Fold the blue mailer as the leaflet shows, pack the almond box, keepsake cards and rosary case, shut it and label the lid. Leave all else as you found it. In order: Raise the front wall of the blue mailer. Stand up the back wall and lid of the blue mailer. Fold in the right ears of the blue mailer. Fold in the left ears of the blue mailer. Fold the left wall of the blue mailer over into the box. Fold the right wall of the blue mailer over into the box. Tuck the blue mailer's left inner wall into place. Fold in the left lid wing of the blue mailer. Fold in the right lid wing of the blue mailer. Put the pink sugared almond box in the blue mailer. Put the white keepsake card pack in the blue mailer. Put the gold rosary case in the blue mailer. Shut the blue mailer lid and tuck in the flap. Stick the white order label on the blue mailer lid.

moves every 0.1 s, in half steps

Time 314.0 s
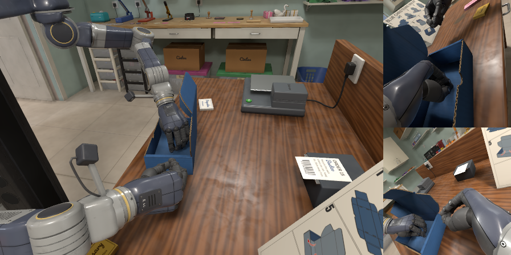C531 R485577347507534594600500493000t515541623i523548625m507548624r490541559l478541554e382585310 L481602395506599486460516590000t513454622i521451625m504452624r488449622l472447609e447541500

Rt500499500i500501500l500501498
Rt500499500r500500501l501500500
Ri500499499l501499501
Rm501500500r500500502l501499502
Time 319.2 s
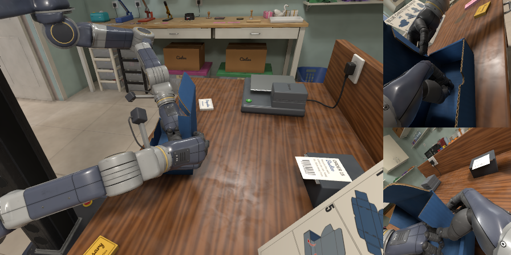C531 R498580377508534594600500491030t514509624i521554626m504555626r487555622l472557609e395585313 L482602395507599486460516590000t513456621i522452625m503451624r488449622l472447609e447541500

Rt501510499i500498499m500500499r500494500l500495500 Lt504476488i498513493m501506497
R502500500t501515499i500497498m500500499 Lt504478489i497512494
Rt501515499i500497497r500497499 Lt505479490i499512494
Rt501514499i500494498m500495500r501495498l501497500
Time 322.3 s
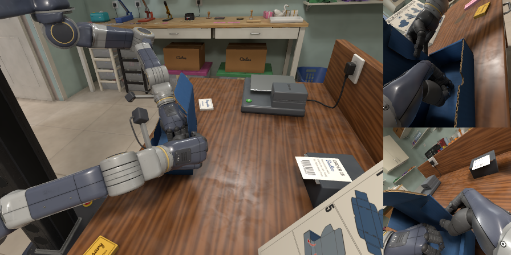C531 R498580377508534594600500491001t515529624i521545624m505546625r488547621l472549609e395585313 L482602395507599486460516590000t512459620i523453625m503450624r488449622l472447609e447541499

Lt504476490i499509495m501504498
Lt505476489i498510495m501505498
Ri498487493m500489493 Lt504479490
Lt503486493m501506498
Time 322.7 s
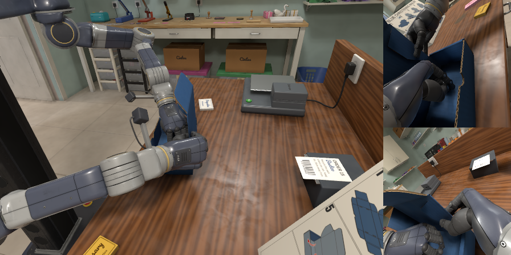C531 R498580377508534594600500491001t515529624i521545624m505546625r488547621l472549609e395585313 L482602395507599485460516590000t515444616i525456623m503452623r488449622l472447609e447541499

Lt503490495
Lt503491496i496507496
Rt502517496i499492497m501493496r500497498 Lt502493497i496506497
Rt500503499i500499499m500499499r500499500 Lt501500501i497502499m502502500
Rt500499500i500501500m500501500r500501500l500501500 Lt500508504i497499500m501500500
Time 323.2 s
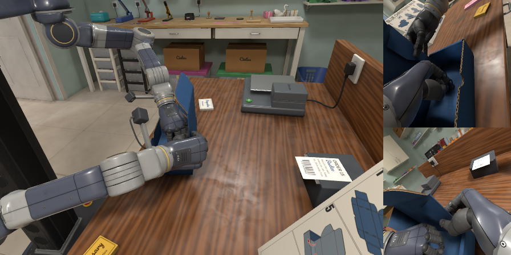C531 R498580377508534594600500491003t515529624i522546624m504547625r488547621l472549609e395585313 L482602395507599486460516590000t515443617i524455623m503453623r488449622l472447609e447541499

Rt500498500i500502500m500502500r500502500l500503500 Lt499515506i499495501m501498501
Rt500497500i500504501m500503500r500503499l500504500
Rt500496499i500508500m500510501r500509500l500507500 Li500497502m500498502
Rt501488500i500520501m500524500r501521500l499518500 Lt498514505i501497502
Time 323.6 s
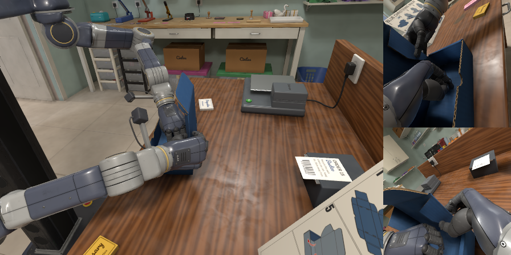C531 R498580377508534594600500491013t514524624i522551625m504552626r488552621l472554609e395585313 L481603395506599486460516590000t515444617i523454623m504452623r488449622l472447609e447541499

Rt501480499i500530501m500525500r500527501l499523501 Li501497502
Rt501478499i499520500m500520499r500519500l500522500 Lt497513504i502496502
Rt501483499i499512500m500511500r499511500l501513499 Lt497513504
Rt501490499m500505500r500505500l501508499 Li503495502
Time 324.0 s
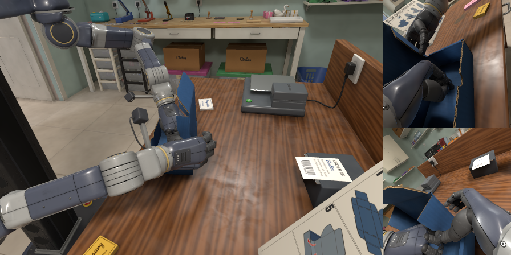C531 R498580377508534594600500491064t515500623i521578625m504579625r488579622l472580609e395585313 L481602395506599486460516590000t514446617i523455624m504453623r488449622l472447609e447541499

Rt501497500i500503500r500503500 Lt496512504m499497502
Rt502501501
Rt501504501 Lt495512503i503494502
Rt500506501 Lt495512503
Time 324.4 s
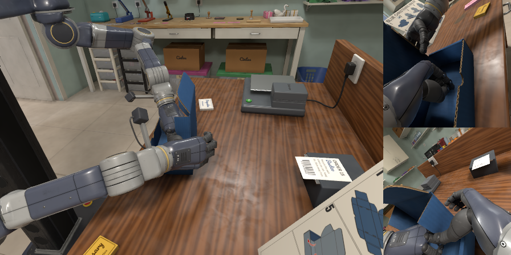C531 R498580377508534594600500491069t517497624i521581625m504581626r488581622l472584609e395585313 L482602395506599486460516590000t514447616i524455623m504454623r488449622l472447609e447541499

Rt499507500
Rt499507500 Li504494503m499495503
Rt498506500
Rt498505500
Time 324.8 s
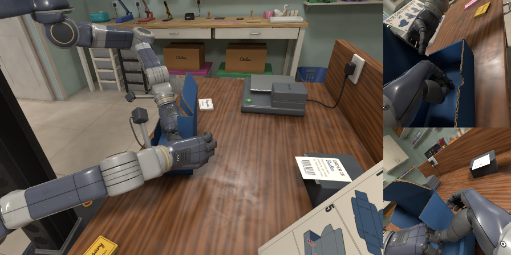C531 R498580377508534594600500491062t516504624i521581625m504581626r488581622l472584609e395585313 L482602395507599486460516590000t514448616i524455624m504454623r488449622l472447609e447541499

hold
Rt499505501
hold
Lt495511503
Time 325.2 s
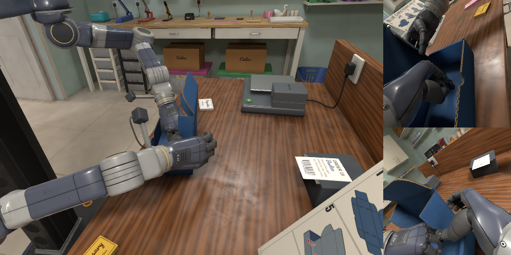C531 R498580377508534594600500491060t515506624i521581625m504581626r488581622l472584609e395585313 L482602395507599486460516590000t514448616i524455624m504454623r488449622l472447609e447541499

hold
hold
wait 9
Li503493503
Rt500503499
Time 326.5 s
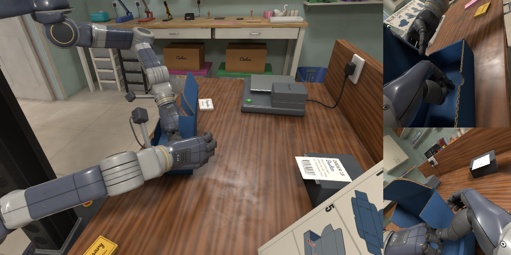C531 R498580377508534594600500491060t515506625i521581625m504581626r488581622l472584609e395585313 L482602395506599486460516590000t514449615i524456624m504454623r488449622l472447609e447541499

hold
hold
Rt500502500
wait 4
Rt500502501
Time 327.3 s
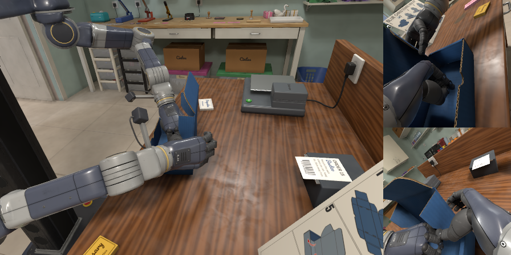C531 R498580377508534594600500491060t515506624i521581625m504581626r488581622l472584609e395585313 L482602395507599486460516590000t514449615i524455624m503454623r488449622l472447609e447541499

R499500496
R496500487
R494498477e492496490 Li503493502
R492498466
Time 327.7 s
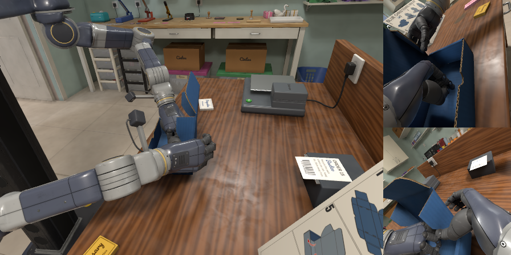C531 R497579374508534594600500491061t515505625i521581625m504581626r488581622l472584609e394585312 L482603395507599486460516590000t514450615i524456624m503454623r488449622l472447609e447541499

R490500455
R484500442 Lt495510504
R478498431
R469494421e470496486 Lt495510505
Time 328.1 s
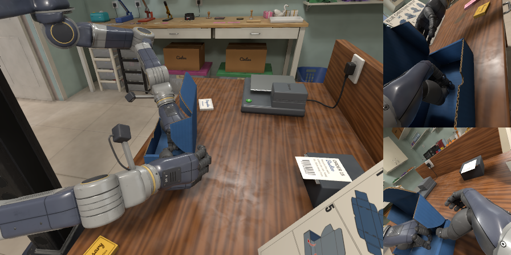C531 R493579360509534594600500491058t515508625i521581625m504581626r488581622l472584609e388585312 L482603395507599486460516590000t514450615i524456624m503454623r488449622l472447609e447541499

R464488416t500501500
R460480416t500503500 Lt495511505
R466480429t500504500
R482490462 Lt495511504
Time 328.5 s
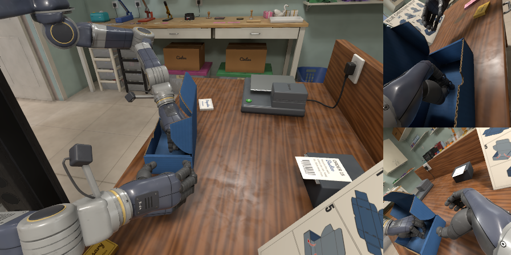C531 R485575343509534594600500490055t515511625i521581625m504581626r488581622l472584609e381584309 L482603395507599486460515590000t514450616i524456624m503454623r488449622l472447609e447541499

hold
L495524505504500503500
hold
R500498500
R502500502t500502500i500498500m500498500r500498500l500498500 Lt495510504
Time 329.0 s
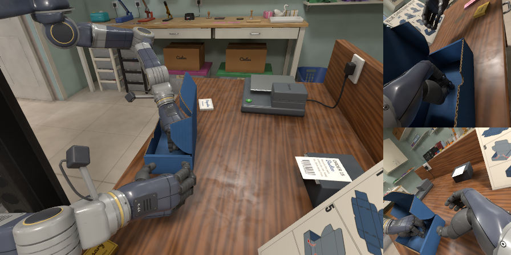C531 R485575343508534594600500491054t515512625i521581625m504581626r488581622l472584609e381584309 L482603395507599486460515591000t514450616i524456624m503454623r488449622l472447609e447541499

R515508527t500503500m500499500
R532516557t500501500m500499500e524500502
R538518570t500504500i500498500m500498500
R535516567t500501500i501500500m500499500
